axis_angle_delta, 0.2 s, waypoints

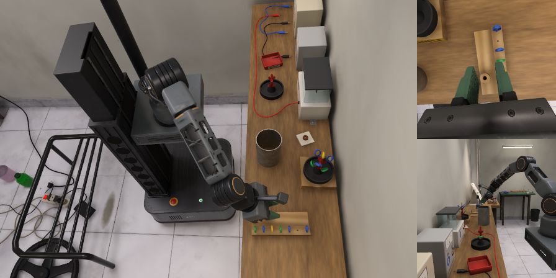R 418 -473 125, 59 -2 -81, -1 -100 2, 29. Base. Camera 376 -771 1028, -14 52 -84, 99 1 -15

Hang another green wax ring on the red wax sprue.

position: 1.0 -2.8 -4.2; rotation: -0.27 -0.48 -0.83 0.6
base: 0.0 0.0 0.0
